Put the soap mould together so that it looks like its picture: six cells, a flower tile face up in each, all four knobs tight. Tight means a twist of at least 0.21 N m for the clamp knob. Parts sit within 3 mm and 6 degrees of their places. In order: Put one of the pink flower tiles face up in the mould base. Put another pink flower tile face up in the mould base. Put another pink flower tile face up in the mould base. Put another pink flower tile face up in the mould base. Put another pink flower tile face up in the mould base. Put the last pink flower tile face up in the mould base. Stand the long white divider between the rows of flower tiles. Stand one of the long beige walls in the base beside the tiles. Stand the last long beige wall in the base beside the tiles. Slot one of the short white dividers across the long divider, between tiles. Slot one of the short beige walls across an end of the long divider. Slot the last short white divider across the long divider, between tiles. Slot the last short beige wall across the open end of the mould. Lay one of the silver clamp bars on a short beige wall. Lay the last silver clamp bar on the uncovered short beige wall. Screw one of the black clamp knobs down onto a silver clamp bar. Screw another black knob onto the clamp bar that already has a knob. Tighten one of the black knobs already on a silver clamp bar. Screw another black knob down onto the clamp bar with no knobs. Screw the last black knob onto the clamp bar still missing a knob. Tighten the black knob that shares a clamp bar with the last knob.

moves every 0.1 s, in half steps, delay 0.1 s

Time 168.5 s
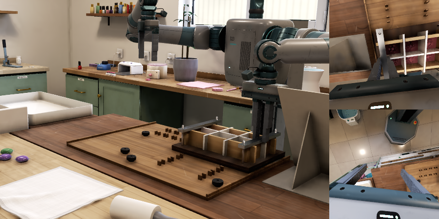C512 R483541706500600500546500411128e466511780 L576586543500600500427500569021e661514546

L500498502500500500521
hold
hold
hold
hold
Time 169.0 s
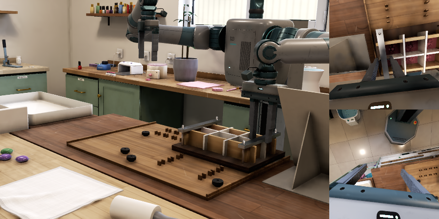C512 R483541706500600500546500411128e466511780 L576586543500600500427500569042e661514546

hold
L502494502
L502482502
L499468504
L483456502
L461452502500498500500
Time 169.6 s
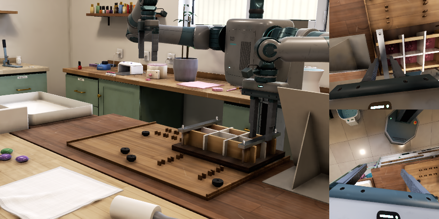C512 R483541706500600500546500411128e466511780 L575582543500600500427500569042e661513546

L420458499500494500500e417452478
L384466499500492500500e379436473
L353474498498488500500e346428474
L336480499498486500500e326432482
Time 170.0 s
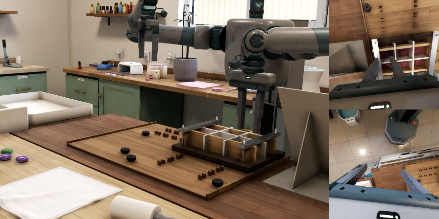C512 R483541706500600500546500411128e466511780 L560577542500600500425500566042e645505542

L330488499500484500500e324446492
L328492499500482502500e319456503
L327496497500482502500
L327500497500480502500
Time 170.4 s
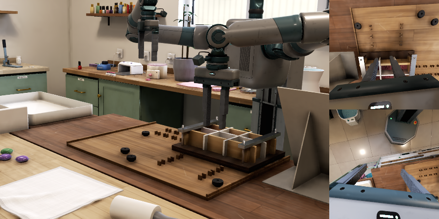C512 R482541706500600500546500411128e466511780 L533575541501600500419501559042e617497541

L327504497500482502500
L326512499500482502500
L329520497497482503500
L333534498497482503500
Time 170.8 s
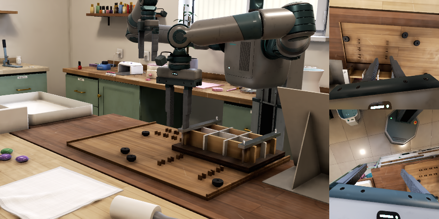C512 R482541706500600500546500411128e466511780 L505577541501600501414501550042e589497547

L343554498497484503500
L359572498498488502500
L396584498498492502500
L431584499
